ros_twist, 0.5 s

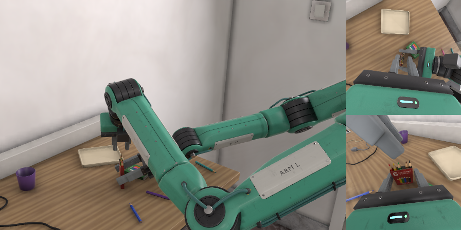R 713 340 836, 60 68 -42, 75 -67 0, 60. L 712 338 927, 36 -31 -88, -67 -75 0, 22. Camera 9 1065 1448, 54 -74 -39, -80 -60 4

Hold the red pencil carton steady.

right_twist: {linear: {x: -0.001, y: 0.000, z: 0.000}, angular: {x: 0.00, y: -0.01, z: 0.00}}
right_gripper: {position: 0.050}
left_twist: {linear: {x: 0.000, y: 0.000, z: 0.000}, angular: {x: 0.00, y: 0.00, z: 0.00}}
left_gripper: {position: 0.022}
